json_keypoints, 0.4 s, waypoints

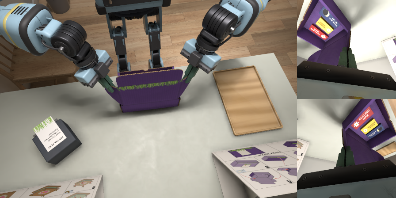R 484 -132 192, 27 33 -90, -78 63 0, 2. L 491 130 191, 26 -35 -90, 80 60 0, 2. Base. Camera 820 -48 784, -42 5 -91, 16 99 -2
{"right": {"points": [450.9, -171.7, 300.4, 492.1, -138.5, 192.1, 475.0, -124.7, 192.1]}, "left": {"points": [459.8, 171.9, 299.6, 499.6, 136.6, 191.4, 481.9, 123.5, 191.4]}, "base": [0.0, 0.0, 0.000]}

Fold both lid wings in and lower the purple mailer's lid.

{"right": {"points": [408.7, -125.7, 291.7, 468.5, -123.3, 187.2, 463.9, -103.9, 186.9]}, "left": {"points": [415.8, 129.1, 295.8, 475.6, 122.5, 191.5, 470.0, 102.9, 191.4]}, "base": [-0.2, -0.4, 0.000]}
